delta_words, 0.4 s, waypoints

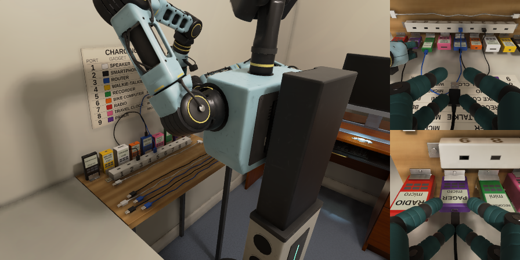R -53 469 1105, -31 91 26, -65 0 -76, 27, tips 19 -22 131, 19 22 131, -19 8 131, -19 -8 131. L -86 222 900, -30 92 26, -66 0 -75, 17, tips 19 17 132, 19 -16 131, -19 -15 131, -19 13 130. Base. Camera 579, 2 42 91, 100 -5 0

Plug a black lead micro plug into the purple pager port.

R right 1 down 14 near 1 tipaway 0 open 1i500500500m500493497r500506497 L right 0 close 1t500499500i500499500m496511496r500489496 B500500500
